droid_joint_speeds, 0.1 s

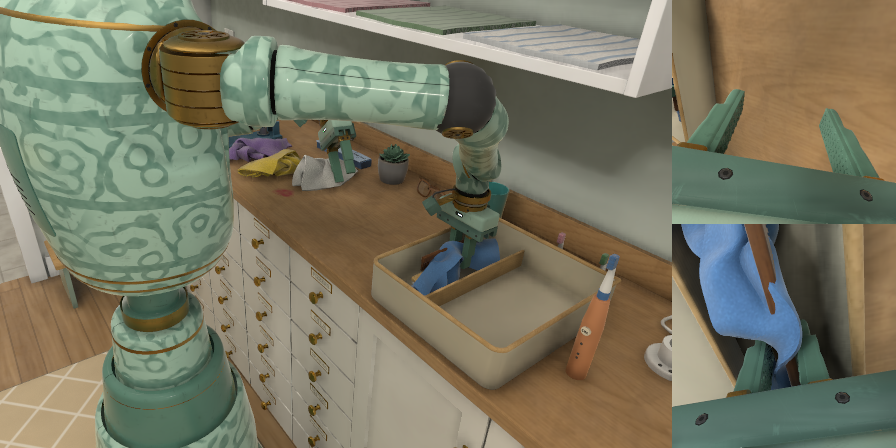R joints 95 38 -128 77 -97 62 -161, 518 -302 40, 0 0 -100, 1 100 1, 20. L joints 40 9 -28 83 102 -120 66, 472 26 111, -14 -60 -78, 18 76 -62, 70. Torso joints 389. Base. Camera -200 -851 600, 52 70 -49, 81 -58 3

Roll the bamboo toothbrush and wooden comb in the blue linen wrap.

[0.20, 0.08, -0.01, 0.17, -0.02, 0.15, -0.01, 0.84, 0.00, 0.00, 0.00, -0.01, 0.00, 0.00, 0.00, 0.36, 0.000, 0.000, 0.000, 0.00]
